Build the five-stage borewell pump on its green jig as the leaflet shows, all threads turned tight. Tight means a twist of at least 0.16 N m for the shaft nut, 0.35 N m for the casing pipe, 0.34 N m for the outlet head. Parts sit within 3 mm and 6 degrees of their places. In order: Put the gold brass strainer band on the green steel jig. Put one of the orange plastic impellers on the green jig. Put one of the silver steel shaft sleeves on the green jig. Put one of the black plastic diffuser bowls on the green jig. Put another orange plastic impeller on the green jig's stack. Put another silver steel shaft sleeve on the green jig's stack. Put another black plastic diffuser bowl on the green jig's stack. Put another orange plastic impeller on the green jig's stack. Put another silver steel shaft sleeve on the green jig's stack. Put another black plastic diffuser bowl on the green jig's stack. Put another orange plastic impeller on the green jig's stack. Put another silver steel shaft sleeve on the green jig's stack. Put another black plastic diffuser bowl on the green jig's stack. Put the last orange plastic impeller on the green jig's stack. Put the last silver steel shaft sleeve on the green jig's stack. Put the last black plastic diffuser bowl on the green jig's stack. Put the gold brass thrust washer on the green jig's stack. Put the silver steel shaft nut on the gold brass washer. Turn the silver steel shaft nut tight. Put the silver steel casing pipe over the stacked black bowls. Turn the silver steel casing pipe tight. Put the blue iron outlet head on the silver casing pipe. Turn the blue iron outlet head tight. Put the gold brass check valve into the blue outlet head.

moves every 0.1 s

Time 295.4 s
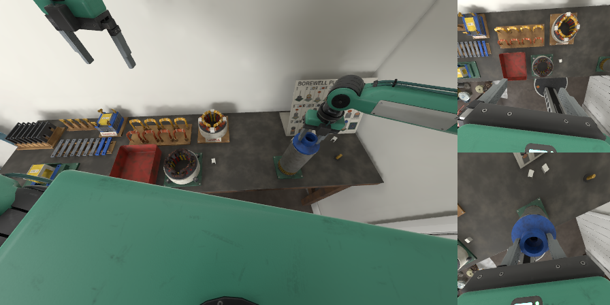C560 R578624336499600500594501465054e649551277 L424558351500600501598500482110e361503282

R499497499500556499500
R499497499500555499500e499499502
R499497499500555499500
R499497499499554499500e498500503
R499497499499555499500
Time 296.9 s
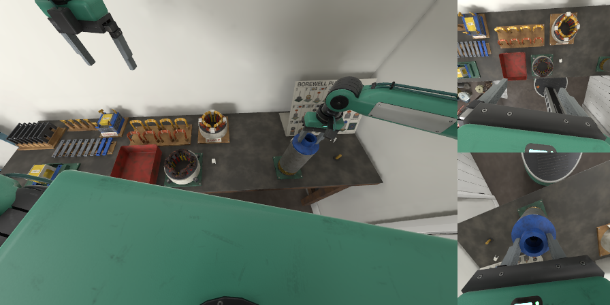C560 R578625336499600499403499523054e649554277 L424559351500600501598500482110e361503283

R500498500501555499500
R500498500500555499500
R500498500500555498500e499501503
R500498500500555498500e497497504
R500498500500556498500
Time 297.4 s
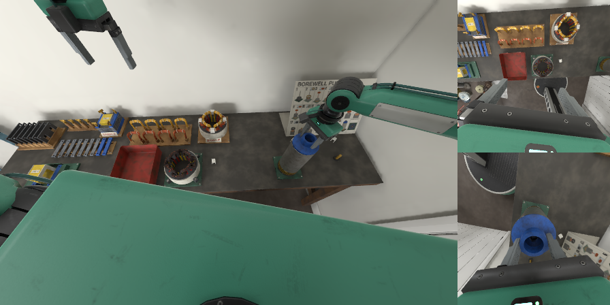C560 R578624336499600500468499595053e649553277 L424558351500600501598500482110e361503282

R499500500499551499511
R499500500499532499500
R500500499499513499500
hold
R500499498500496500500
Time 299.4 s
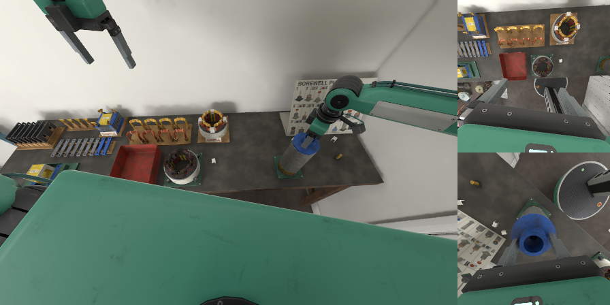C560 R578624336500600500437500422064e649551277 L424558351500600501598500482110e361503282

R501499499500445500500
R500499498500445500500e499499502
R500499499500444501500
R500499499500445501500
R500500499500445500500e499498502
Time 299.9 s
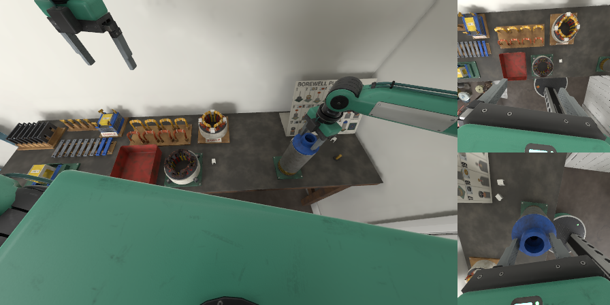C560 R579625336500600499541500409064e649552277 L424559351500600501598500482110e361503282

R500499499500445500500
R500499499500445500500
R500500498500445501500
R500499499500445501500e499498501
R501499499500445501500
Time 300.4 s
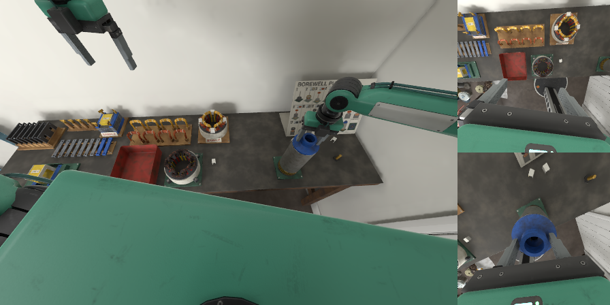C560 R578625336500600500599500486064e649551278 L424558351500600501598500482110e361503282

R500499499500448500500
R500498499500467500500
R500499499500488500500
hold
hold
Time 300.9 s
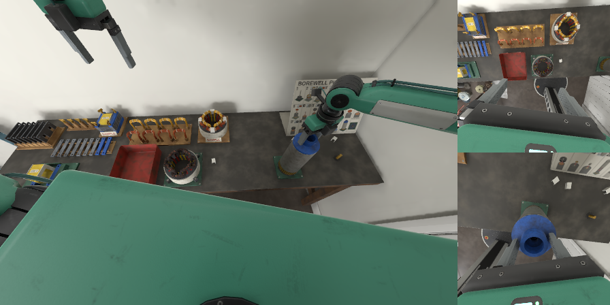C560 R578624336500600500594500535064e649550278 L424558351500600501598500482110e361503282

R500500498500500500478
hold
hold
hold
R500499498500504500500
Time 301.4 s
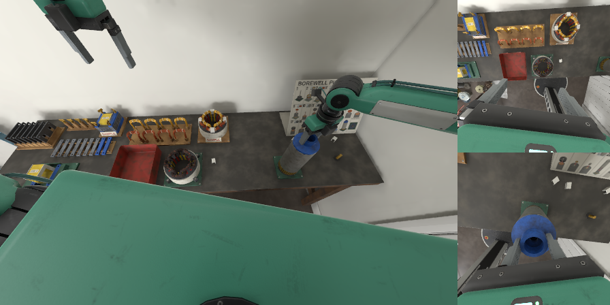C560 R578624336500600500594500535052e648550278 L424558351500600501598500482110e361503282

R500499498500522500500e499498501
R499499498500543500500
R499499498501554500500
R499499498501555499500e498500503
R499499498500555499500
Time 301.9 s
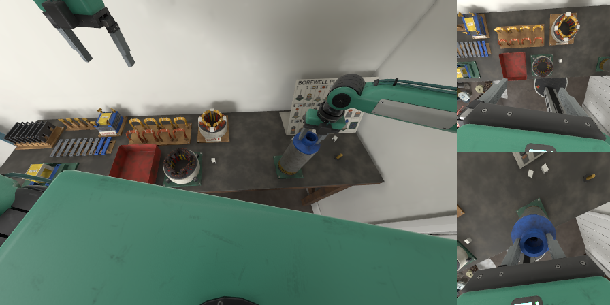C560 R578623336500600500594500465053e648550277 L424557351500600501598500482110e361502282

R499499498500555500500
R499499498500556500500e498501502
R498499498500555500500
R498499498500556500500
R498499499500555500500e498501504
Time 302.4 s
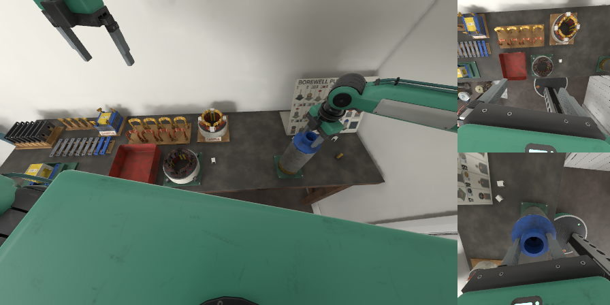C560 R579623336500600500520500402052e649550277 L424556351500600501598500482110e361502282

R498499499499555500500
R498499499499555500500
R498499499500555500500e498502502
R498499499500556500500
R498499500500556500500
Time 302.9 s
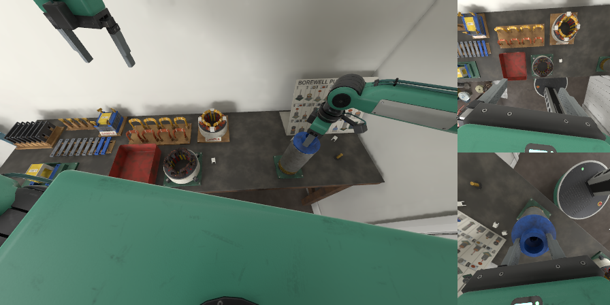C560 R579623336500600500436500423052e649550277 L424557351500600501598500482110e361503282

R499499500500556500500e498501503
R499499500500555499500
R499499500501554499500e499499502
R499499500501555499500
R499499500500555499500
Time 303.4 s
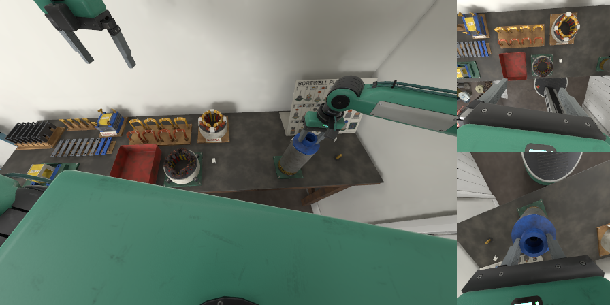C560 R578624336499600500403500523052e649552277 L424558351500600501598500482110e361503282

R499499500500555499500e497501504
R499499500500555499500
R500499500500555499500
R500499500500555499500e497500504
R500499500500556499500
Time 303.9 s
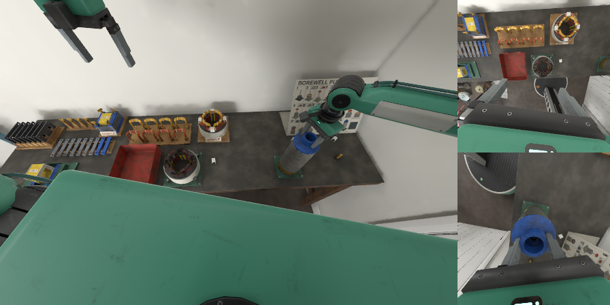C560 R578624336499600500468500595052e649552277 L424557351500600501598500482110e361502282

R500499500500551499512
R500499499500533500500
R500499499500513500500
hold
R500500499500496500500
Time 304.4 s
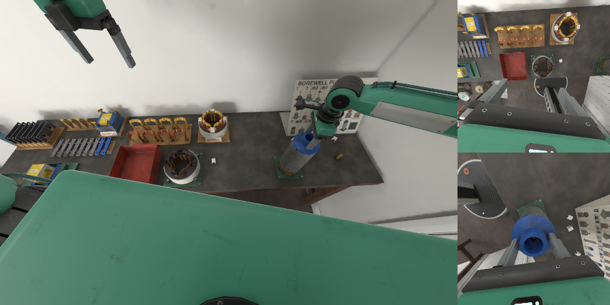C560 R578624336500600500517500598064e649553277 L424558351500600501598500482110e361503282

R500500498499477500500e498497503
R500499499500457500500
R500499499500446500500
R500499499500445500500e500498501
R500499499500445501500
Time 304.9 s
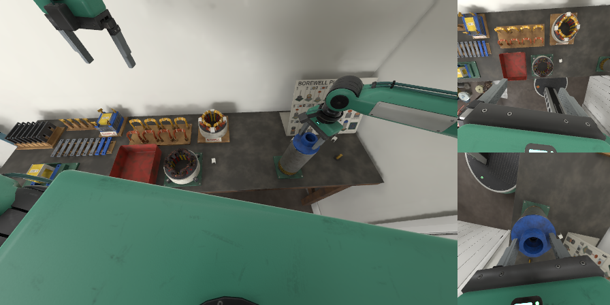C560 R578624336500600500448500585064e649553277 L424558351500600501598500482110e361503282

R501499499500445501500
R501500498500445500500e498499502
R500499499500445500500
R499499499500444500500
R500499499500444500500e500498501
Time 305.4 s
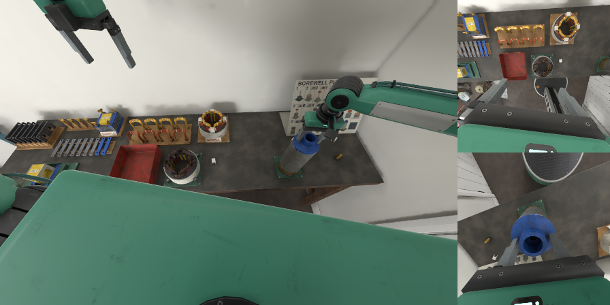C560 R578624336500600500400500501064e649552277 L424558351500600501598500482110e361503282

R501499499500445500500
R501499499499445501500
R500500498499445501500e498500502
R500500499500446500500
R500499499501444500500e499498501
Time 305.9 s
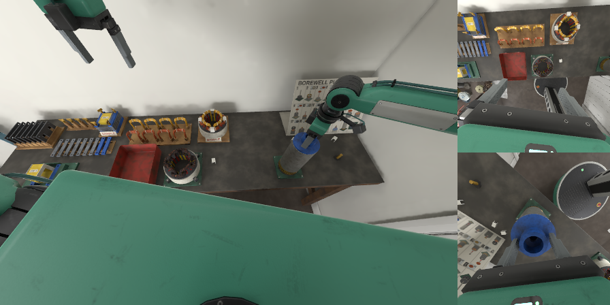C560 R578624336500600500445500416064e649551277 L424557351500600500598500482110e361502282

R500498499500445501500
R500499498500445500500
R500499499500445500500e498498503
R500500499500445500500
R501499499500445501500
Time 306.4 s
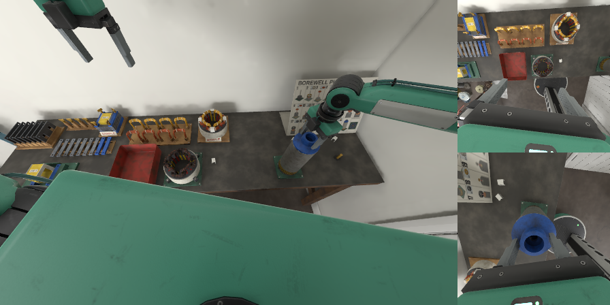C560 R578624336500600500542500409064e648550278 L424557351500600501598500482110e361502282

R501500499500446501500e500500500
R501499499500445500500
R500499499500445500500
R500499499500445501500e499497501
R500499499500445501500
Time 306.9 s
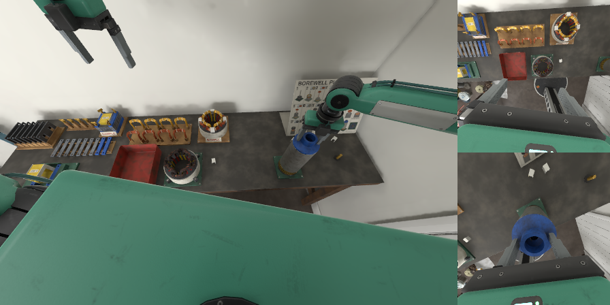C560 R578624336500600500599500486064e649550278 L424557351500600501598500482110e361503282

R500499499500448500500
R500500498500466500500
R500499499500488500500
R500499499
hold
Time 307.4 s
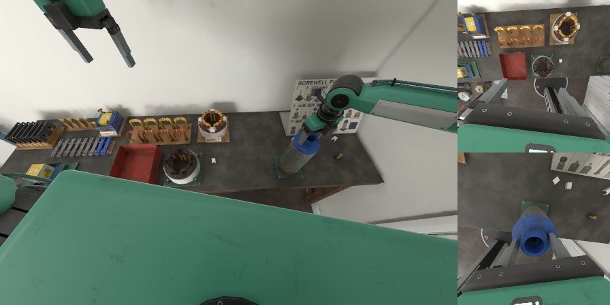C560 R578624336500600500594500535064e648550278 L424557351500600501598500482110e361502282

R500500499500500500478
hold
hold
R500499498
R500499498500504500500
